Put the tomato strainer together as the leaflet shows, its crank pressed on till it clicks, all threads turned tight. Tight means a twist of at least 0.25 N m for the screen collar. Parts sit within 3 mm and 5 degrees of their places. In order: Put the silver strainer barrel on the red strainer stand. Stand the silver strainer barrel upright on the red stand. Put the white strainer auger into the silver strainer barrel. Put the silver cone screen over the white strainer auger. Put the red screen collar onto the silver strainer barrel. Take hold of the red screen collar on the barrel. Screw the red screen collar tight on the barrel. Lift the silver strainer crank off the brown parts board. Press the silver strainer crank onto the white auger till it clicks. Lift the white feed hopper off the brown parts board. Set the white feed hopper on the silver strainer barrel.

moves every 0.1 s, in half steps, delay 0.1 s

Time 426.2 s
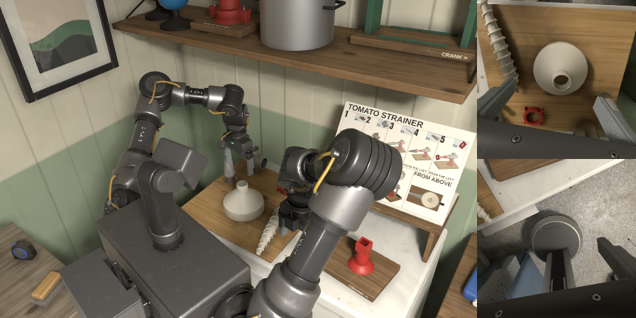C534 R525703442500600500565500424110e541599388 L485713549500600500435500576110e425629539

hold
L497500500
L493500498 B502500499
R500500497 L491500494 B504500497
R502500496 L488500494 B506500495
R505500496500502500500 L484500492500498500500 B508500494
R505500496 L477498490 B510500493
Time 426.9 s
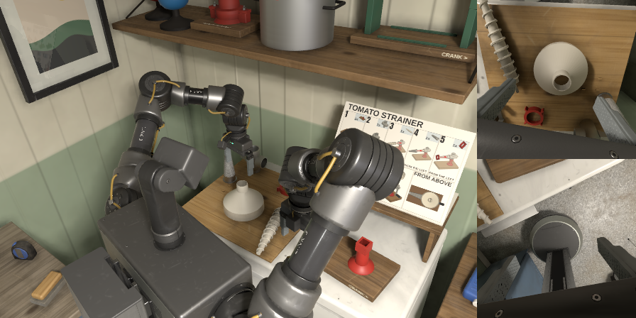C534 R527703442500600500565500424110e543599388 L485713549500600500435500576110e425629541

R502500496500502500500 L470500487500498500500 B511500491
R502500496 L466500488 B513500490
L462500487500496500500 B514500490
R502500499 L459500487 B515500489
R502500499500502500500 L456500487498496501500 B515500489
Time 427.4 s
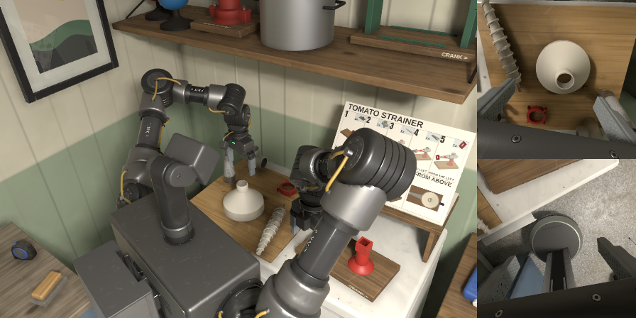C534 R533703442500600500561500421110e548599388 L486713549500600500436500577110e426630547

R500500497 L453498484498496501500e457500501 B516500488
L450500484500496500500e454502502 B516500488
R500500497 L450500485500496500500e454504502 B516500488
L451500486498494501500 B516500489
L453500488 B515500489
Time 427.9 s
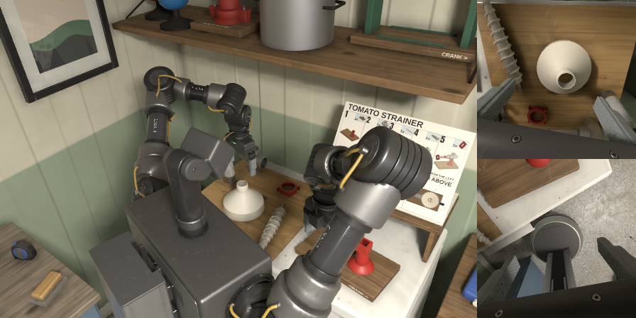C534 R542703443500600500557500418110e554599388 L487713549500600500436500577110e427631554

L455500489500496500500 B514500489
R499498501 L457500488500496500500 B513500490
L459500488500496500500 B512500491
R499500501500498500500 L462500492501496501500 B511500492
R498500504 L466500493500496500500 B509500494
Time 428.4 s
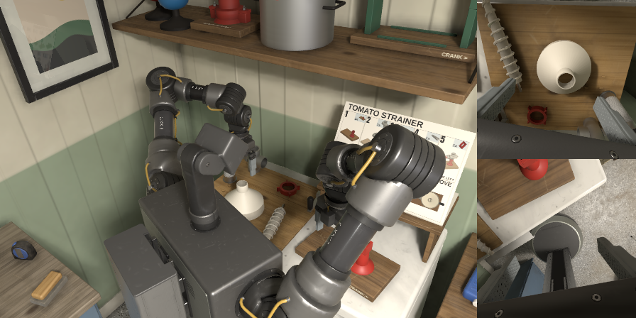C534 R549703444500600500554500416110e559599389 L487713549500600500436500577110e427634560

L473500495499496501500 B507500495
R497500503 L476498495 B505500496
R497500503500498500500 L483498497500498500500 B503500498
R497500503 L490498498500498500500
R497498503 L492500500e496496496
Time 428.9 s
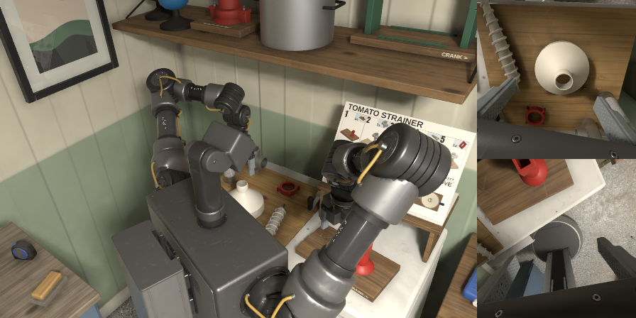C534 R553703445500600500553500415110e561599390 L486713549500600500435500576110e426637563

R499500504
hold
R500500500
hold
hold
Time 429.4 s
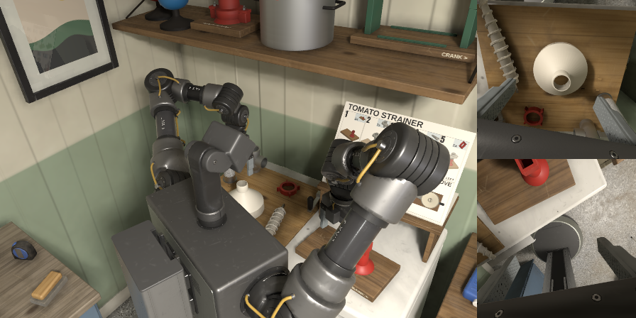C534 R553703446500600500554500416110e561600391 L484713549500600500435500576110e425636562

L506504511501508501475
L512512527504516504500
L522518545506524509500
L528524557507528513500
L531526563507532513500
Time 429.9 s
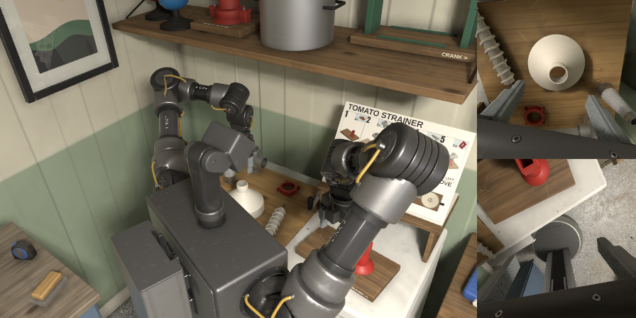C534 R552703446500600500554500416110e561600390 L487716556496600502445496584085e430636563

L531526563507534513500
L529524564507536513500e562494498
L529524564507536513500e565494495
L531526565506534514500
L532526564504534516500
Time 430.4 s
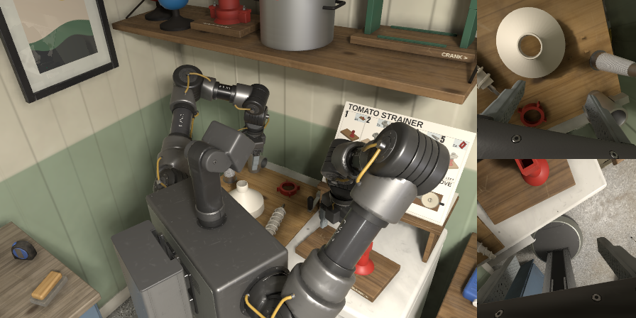C534 R552703446500600500554500416110e561599391 L495723573485598510475486596085e446635563

L531526565504536516500
L531526565504534516500
L531526565504534516500
L532524564503534517500
L531524563501534518500
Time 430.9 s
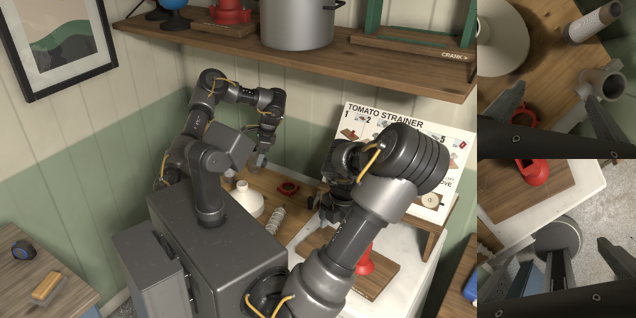C534 R553703446500600500554500416110e561599391 L503730590475595519508483598085e465638561

L529524561500534520500
L526526561500534520500
L521526561500532520500
L512528558500532520500
L504530552498532521500
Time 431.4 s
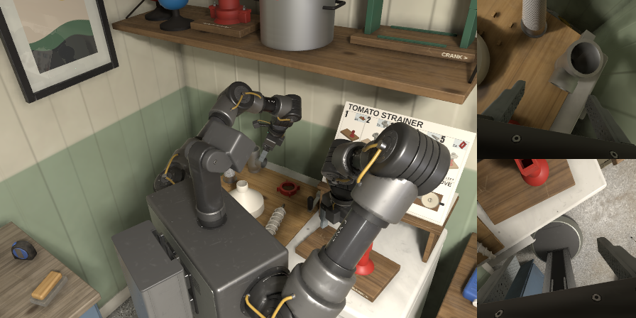C534 R553703446500600500554500416110e561599391 L510736604466591525536488592085e485649557

L484530541498530521500
L467528529498528518500
L464522518497522514500
L472516511498514510500
L486508506500506506500
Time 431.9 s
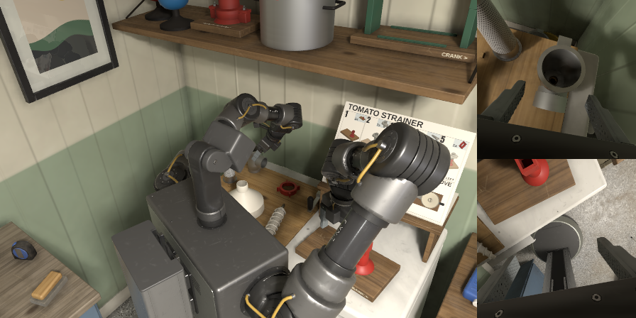C534 R553703446500600500554500416110e561600391 L504743614458585533561499580085e490660558

hold
L500500500
hold
L497502500
L490516507
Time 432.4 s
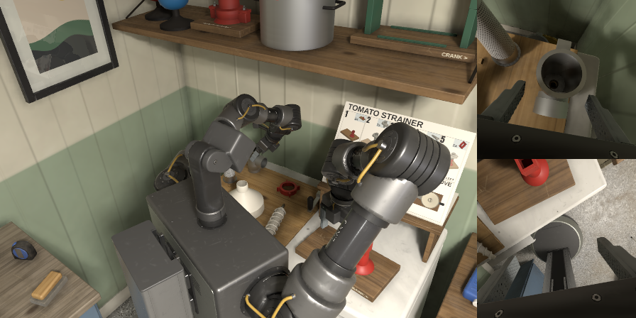C534 R553703446500600500554500416110e561600391 L503744615457584534562500579085e489661558

L482532513500502500500
L477542517
L479544518
L480540517e489536511
L483534511e484536513
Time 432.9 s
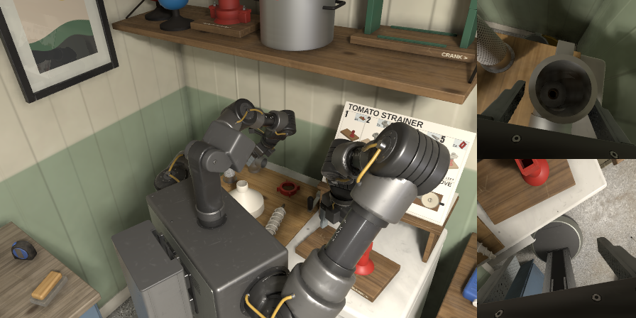C534 R553703446500600500554500416110e561600390 L498753619457584534562500578085e487666561

L491520506
L497506503
L500498500
L500498500500500500460
L500498500500500500460
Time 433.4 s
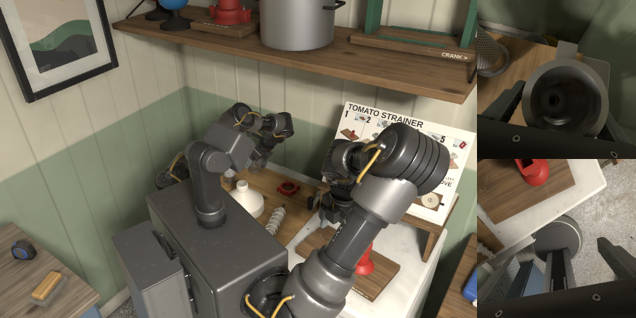C534 R553703446500600500554500416110e561600390 L497757620458584534563500578085e485671562

L500500500500500500460
L500500500500500500460
L500500497500500500460
L501500499500500500490
L501500499500500500490
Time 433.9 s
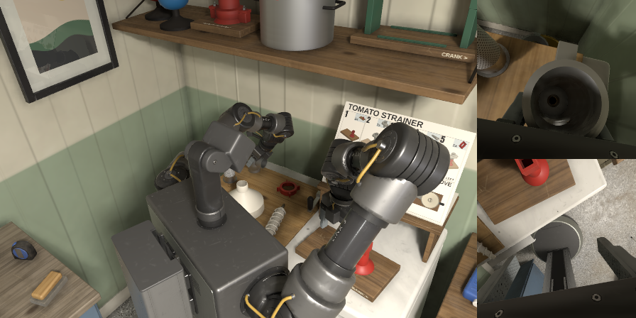C534 R553703446500600500554500416110e561600390 L497757620458584534563500578056e485671562

L500500500500500500490
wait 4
R513500482 L501480496499500499500
R526500461e527508459 L504460484497500497500
R537500438e542516437 L513454453493500493500
R543500427e547522425 L523458421487500487500
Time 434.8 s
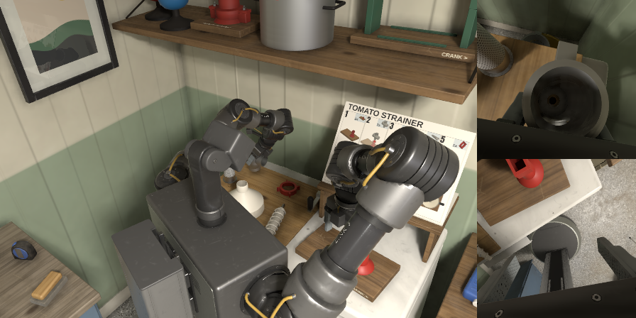C534 R556703442500600500554500416110e564600386 L497753618459585533563500578056e483667563

R539500434e543524433 L531466400482500484500
R527498454e529518452 L532474393479502481500
R513500479 L532480393478502480500e460456505
L531480394478500480500e463460503
L532478390478500480500e465472504
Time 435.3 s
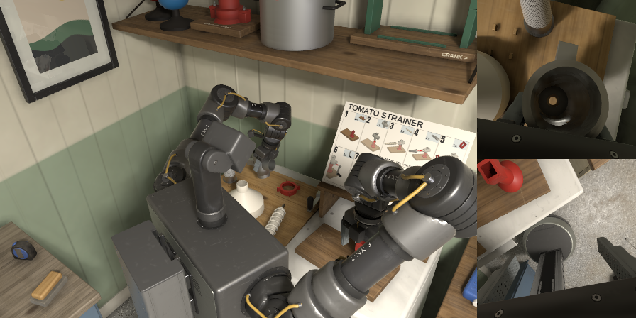C534 R563703430499600500554500416110e573605372 L505746592474595518564503577056e472655565

L535476387478502480500e465484507
L535476387478502480500e467490507
L535476387478502480500e472492505
L535476390478502480500e474496505
R500498500 L536476391479502479500e477498505
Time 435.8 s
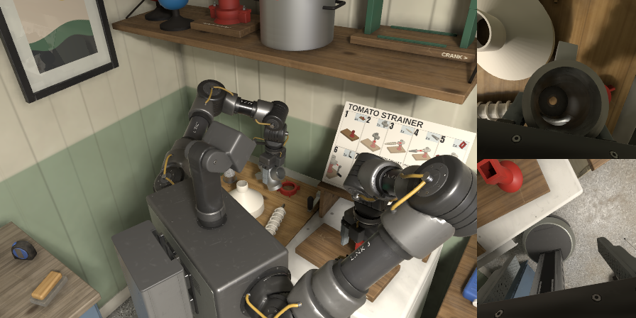C534 R563703430500600500554500416110e573605372 L514740563492600500566505575056e463650567

L538476390478502477500e486502503
L542474391478502477500e491504503
L549472393478502477500e500512503
L556472397479502479500e511518503
L563474402479502479500e520516500
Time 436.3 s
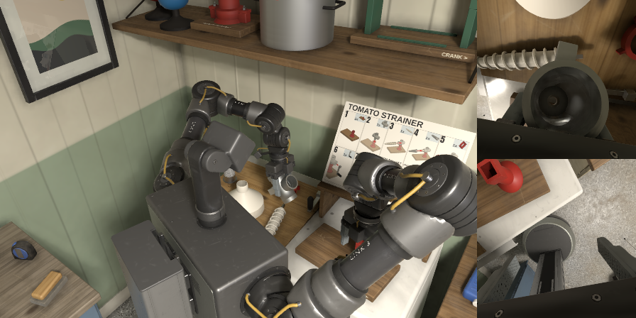C534 R563703430500600500554500416110e572605372 L525734536511598482568506573056e460651568

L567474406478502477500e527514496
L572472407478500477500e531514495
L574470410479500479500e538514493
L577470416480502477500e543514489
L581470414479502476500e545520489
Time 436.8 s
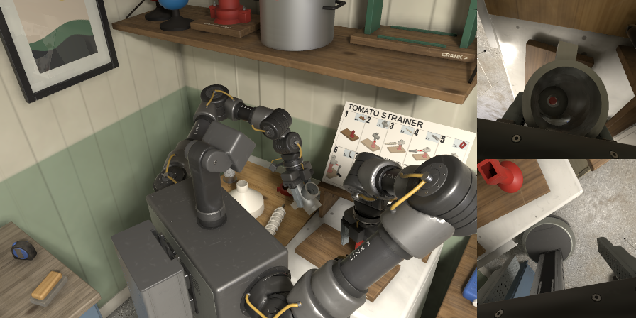C534 R563703430500600500554500416110e572605372 L543728512529589465570505571056e468655567

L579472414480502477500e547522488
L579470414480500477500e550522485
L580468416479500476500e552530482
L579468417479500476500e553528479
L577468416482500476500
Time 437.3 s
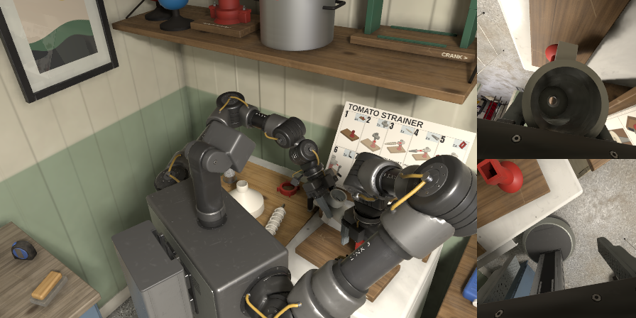C534 R564703430500600500554500416110e572605372 L562721493544576452571504570056e481661563

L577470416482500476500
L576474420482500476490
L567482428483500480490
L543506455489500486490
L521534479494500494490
